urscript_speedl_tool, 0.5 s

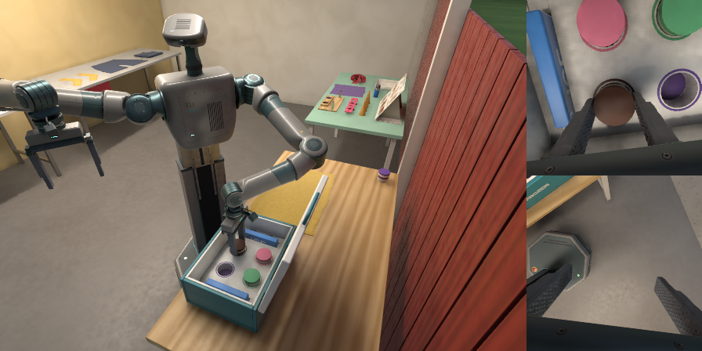R -581 518 729, 0 100 0, -89 0 -45, 128. L -111 894 785, 1 100 0, -41 0 -91, 58. Base. Camera 974, -1 58 82, 100 1 0

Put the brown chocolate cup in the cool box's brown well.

speedl(in_tool([0.000, 0.000, 0.000, 0.00, 0.00, 0.00]), a=5) # right
rq_move(0) # right
speedl(in_tool([0.000, 0.000, 0.002, 0.00, 0.00, 0.00]), a=5) # left
rq_move(110) # left
set_base([0.000, 0.000, 0.000])
